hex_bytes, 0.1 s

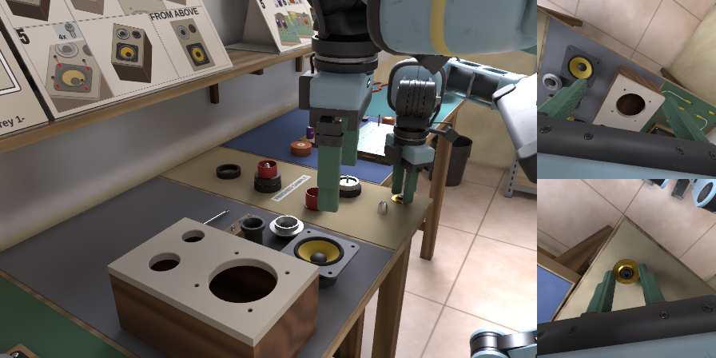R 282 450 857, -1 100 0, 28 1 -96, 34. L 76 216 456, 0 100 0, -32 0 -95, 110. Base. Camera 1250, -1 43 90, 100 2 0

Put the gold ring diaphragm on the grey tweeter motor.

800800800800800800FF2800800800800800800000800800800
